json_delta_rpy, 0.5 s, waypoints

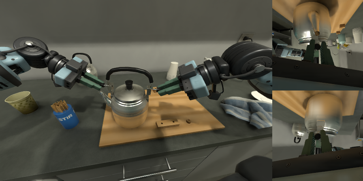R 417 -184 164, 47 66 -59, -88 38 -28, 16. L 514 38 163, -18 -80 -57, 89 -39 26, 16. Base. Head -15 34. Camera 179 -23 346, 80 -21 -56, -26 -97 0

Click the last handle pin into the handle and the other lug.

{"right": {"position": {"x": 2.4, "y": 5.4, "z": 0.1}, "grip": 0.00}, "left": {"position": {"x": -2.5, "y": -5.1, "z": 0.0}, "grip": 0.00}, "head": {"pan": 0.0, "tilt": -0.1}}
